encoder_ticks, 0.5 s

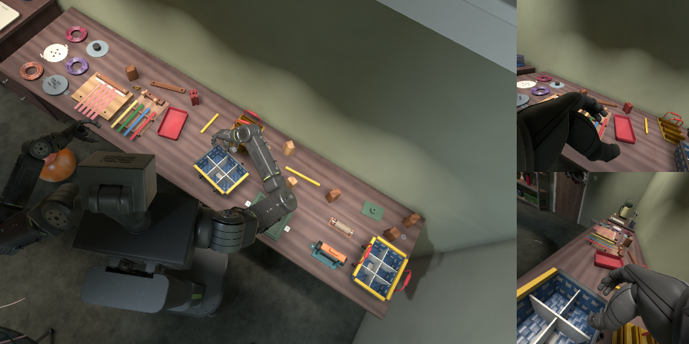R joints 34 36 -44 89 78 -66 -25, 484 -110 133, -25 15 -96, 52 86 0, 38, tips 12 14 105, 20 64 105, 5 65 106, -8 34 55, -18 32 50. L joints -37 48 33 121 94 -43 24, 400 332 262, 21 -79 -57, -97 -26 0, 46, tips 12 -10 104, 20 -69 105, 5 -69 105, -8 -34 55, -18 -33 50. Torso joints 847. Base. Camera -84 -236 1370, 37 -4 -93, 14 -99 10
2435,2453,1547,3063,2939,1295,1763,38,12,14,105,20,64,105,5,65,106,-8,34,55,-18,32,50,1628,2595,2419,3423,3116,1553,2319,46,12,-10,104,20,-69,105,5,-69,105,-8,-34,55,-18,-33,50,847,0,0,2048

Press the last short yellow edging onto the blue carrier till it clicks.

2429,2460,1549,3074,2940,1297,1765,38,13,14,104,20,64,105,5,65,106,-8,34,56,-18,32,51,1619,2590,2426,3434,3112,1553,2322,46,12,-9,104,20,-69,105,5,-68,105,-9,-34,55,-18,-33,49,847,81,81,2051
